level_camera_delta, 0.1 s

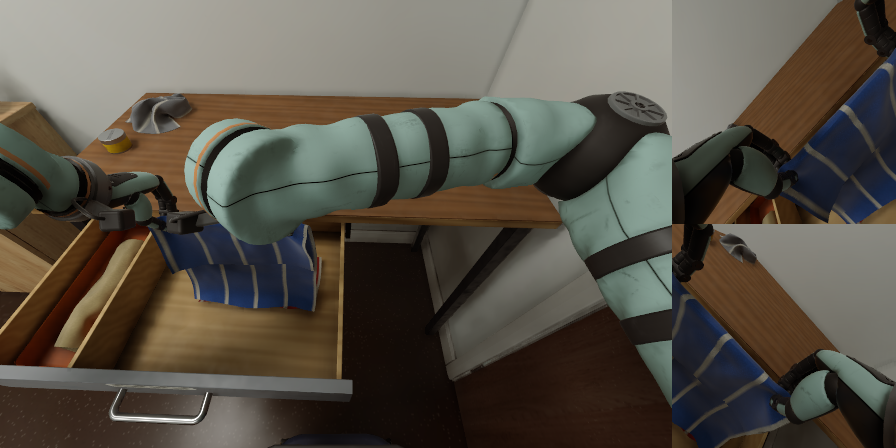R -67 304 242, -1 100 0, 5 0 100, 0, tips 14 35 102, 17 48 104, 3 47 104. L -254 303 250, 0 100 0, -4 0 -100, 0, tips 13 -36 103, 18 -48 104, 3 -48 104. Base. Head 0 36. Camera 529, 0 77 64, 100 0 0

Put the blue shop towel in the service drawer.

R500512513501500500501t500508497i500494498m500498500 L501512513501500500500t501492497i499506498m500500500 B500500500
